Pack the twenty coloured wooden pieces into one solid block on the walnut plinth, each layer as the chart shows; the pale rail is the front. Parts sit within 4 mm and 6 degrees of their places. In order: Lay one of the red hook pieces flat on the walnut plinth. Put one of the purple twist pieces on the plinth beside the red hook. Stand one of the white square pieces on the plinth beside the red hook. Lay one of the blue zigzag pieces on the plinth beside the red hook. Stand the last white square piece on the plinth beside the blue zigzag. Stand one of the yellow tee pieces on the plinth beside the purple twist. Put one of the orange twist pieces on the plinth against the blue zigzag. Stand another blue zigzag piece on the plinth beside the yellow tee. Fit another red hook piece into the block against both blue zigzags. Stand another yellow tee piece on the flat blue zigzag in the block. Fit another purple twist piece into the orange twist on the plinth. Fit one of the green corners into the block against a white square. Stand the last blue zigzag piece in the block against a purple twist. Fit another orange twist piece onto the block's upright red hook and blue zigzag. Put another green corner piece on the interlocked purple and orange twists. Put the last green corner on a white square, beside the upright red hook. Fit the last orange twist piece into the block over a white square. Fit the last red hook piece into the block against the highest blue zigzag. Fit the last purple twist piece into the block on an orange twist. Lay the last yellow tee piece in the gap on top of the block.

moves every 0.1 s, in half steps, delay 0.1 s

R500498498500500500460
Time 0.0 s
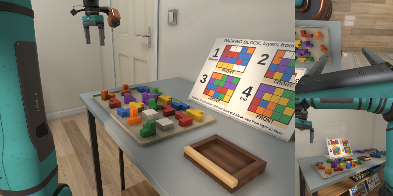C520 R434523494500600500426500567110

R503498495500502500460
R508500490500504500460
R524508473500512500460
R547518453500524500460
R573530428500540500500
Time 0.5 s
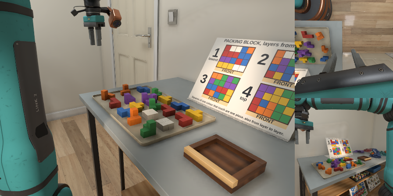C520 R437524492500600500429500570036

R595538406502552500500
R609546391502560500500
R618548384500564500500
R620550383500566498500
R622550383498566498500
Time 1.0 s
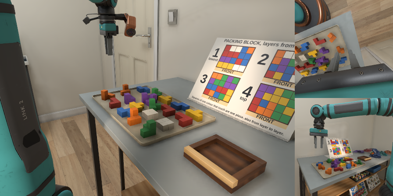C520 R457533472499600500461499592028

R622552383500566498500
R620552383500566498500
R620552383500566498500
R620550383498566498500
R622550383498566498500
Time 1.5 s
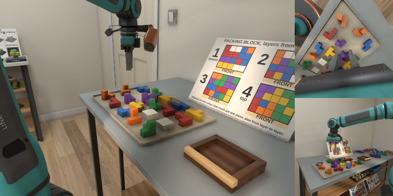C520 R482545448499600501509499600028

R622552383497564496500
R622552383497564496500
R621552381497564496500
R622550383498566498500
R620552383498566498500
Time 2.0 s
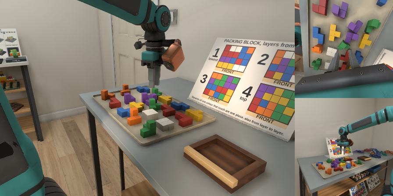C520 R507556424499600501553500585028

R611546393498560498500
R595540406497552496500
R571530431497538496500
R545518456497526496500
R522508478
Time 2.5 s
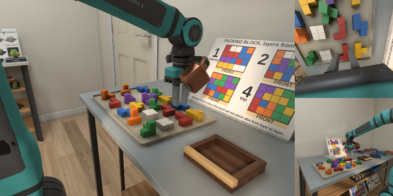C520 R528565404499600501581500558028

hold
R502498498
R500498500500500500500
hold
hold
hold
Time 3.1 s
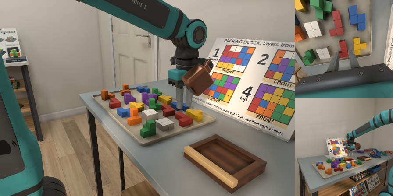C520 R530566403500600500583500555028

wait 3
R498496498
hold
hold
R498506500
R498518500
R498544500
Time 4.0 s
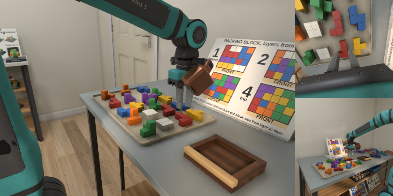C520 R530566403500600500583500555028

R498562500
R498562500
R498546500
hold
R498508498
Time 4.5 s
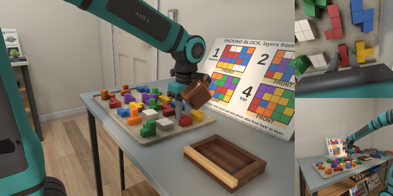C520 R530577403500600500583500555028

hold
hold
hold
R498498500500500500471
hold
hold
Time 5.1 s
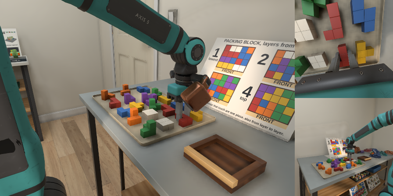C520 R529578403500600500583500555021

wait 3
R500488498
R500478498
R501456496500494500500
R501442492500484500500
R505446481500464500500
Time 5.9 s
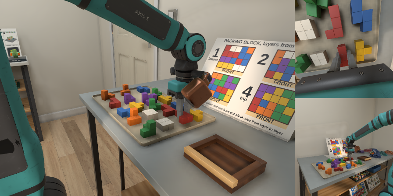C520 R530574403500600500583500557020

R507462470500446500500
R511482459500428500500
R512494453500418500500
R513498449500412498500
R513500449500410498500
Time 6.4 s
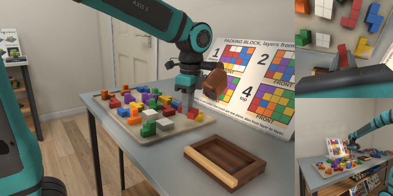C520 R532568396499600500550500587020

R513500449500410498500
R514500451500410500500
R515498449500410500500
R516498451500408500500
R513498449500408498500
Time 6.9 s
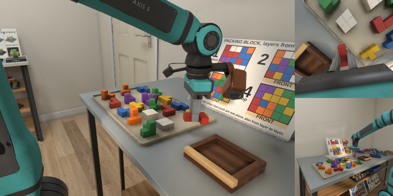C520 R535568385499600500486500599020

R513500449500408498500
R513500449500410500500
R513500449500410500500
R514498451500410500500
R514498451500410500500
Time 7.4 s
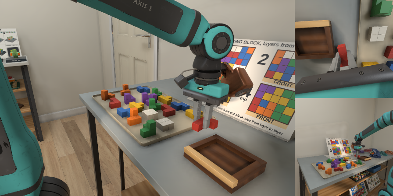C520 R538569375500600500428500569020

R514498451500410500500
R514500451500410500500
R513500449500410500500
R513500449500410498500
R515500449500410498500
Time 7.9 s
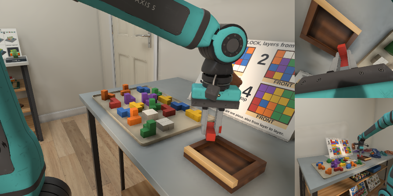C520 R541569364500600500400499510020

R514498451498412500500
R513498457498422500500
R510498464498434500500
R506498477500456500500
R502498486500474500500
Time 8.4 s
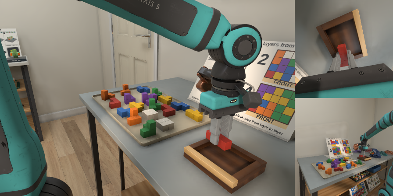C520 R544569355500600500411500454020

R499498494500488500500
hold
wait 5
R498500498
R497504496500498500500
R497508496
